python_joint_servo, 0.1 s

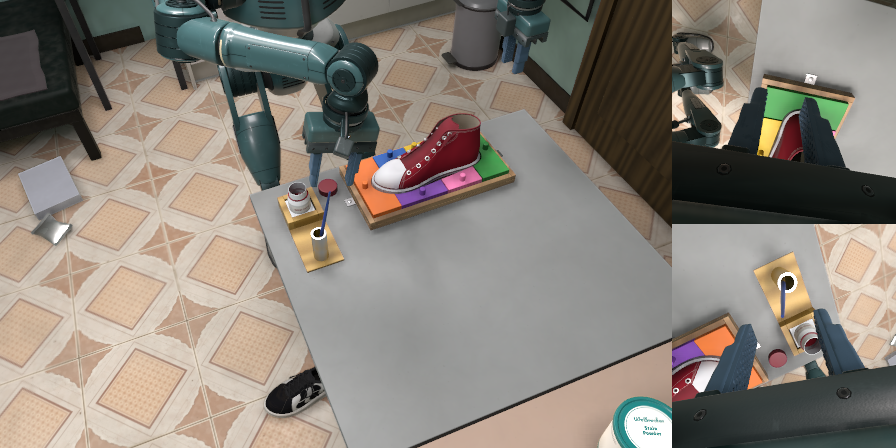R joints 107 9 -104 58 -79 99 -125, 568 -102 936, 0 -21 -98, -16 -96 21, 51. L joints 108 72 -95 110 99 -100 -52, 402 351 922, -1 0 -100, 100 -1 -1, 30. Torso joints 271. Base. Camera 1222 -303 1647, -61 19 -77, 36 93 -6
right.servo_j([1.866, 0.165, -1.808, 1.005, -1.376, 1.731, -2.188])
right.gripper.move(0.051)
left.servo_j([1.876, 1.260, -1.656, 1.919, 1.730, -1.739, -0.909])
left.gripper.move(0.030)
torso.move(0.271)
base.move(0.000, 0.000, 0.000)

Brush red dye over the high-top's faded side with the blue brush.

right.servo_j([1.839, 0.184, -1.822, 1.040, -1.398, 1.696, -2.170])
right.gripper.move(0.023)
